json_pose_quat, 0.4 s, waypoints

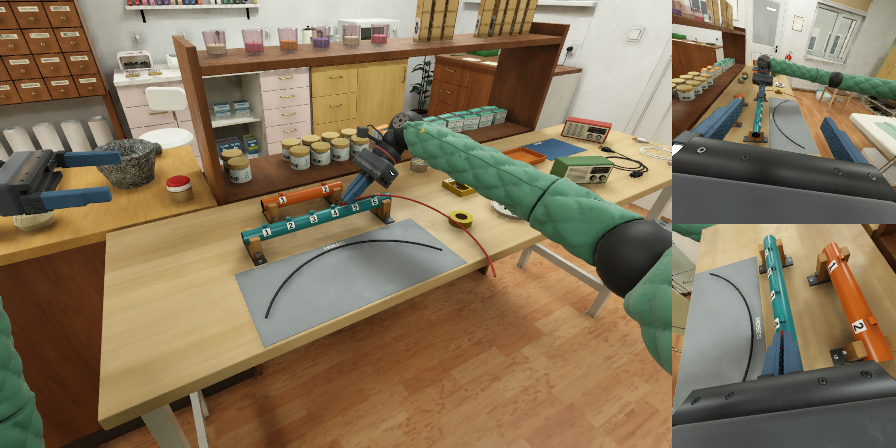R 833 211 930, -52 53 -67, 71 70 0, 3. L 489 498 1111, 61 -79 -7, -79 -61 -5, 110. Camera 146 31 1339, 79 24 -56, 29 -96 0
{"right": {"position": [0.833, 0.211, 0.930], "rotation": [0.375, -0.352, -0.844, -0.155], "gripper": 0.003}, "left": {"position": [0.489, 0.498, 1.111], "rotation": [0.286, 0.649, -0.337, 0.619], "gripper": 0.110}}

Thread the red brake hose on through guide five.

{"right": {"position": [0.834, 0.213, 0.930], "rotation": [0.375, -0.352, -0.844, -0.156], "gripper": 0.000}, "left": {"rotation": [0.285, 0.649, -0.337, 0.619]}}
